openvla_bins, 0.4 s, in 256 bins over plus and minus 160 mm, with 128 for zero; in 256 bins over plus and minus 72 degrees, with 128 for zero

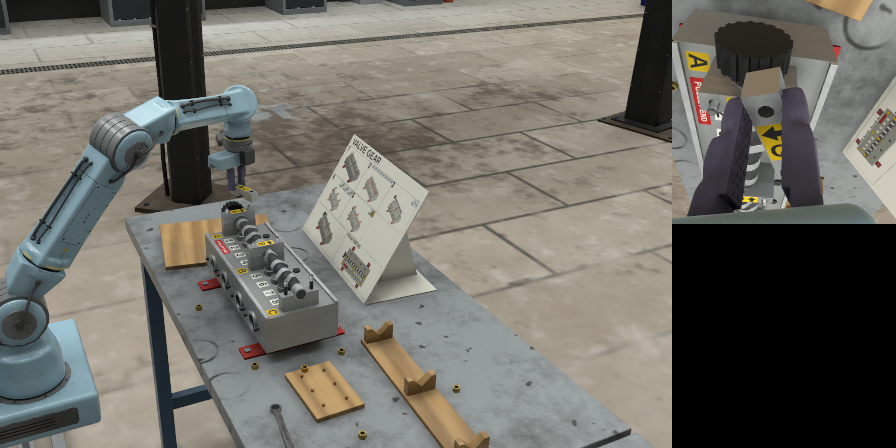R -235 -101 1819, -2 90 43, 69 -30 66, 19. Base. Camera 922, 1 -90 -43

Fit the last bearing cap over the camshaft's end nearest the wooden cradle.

166 159 59 127 173 149 2 128 128 128
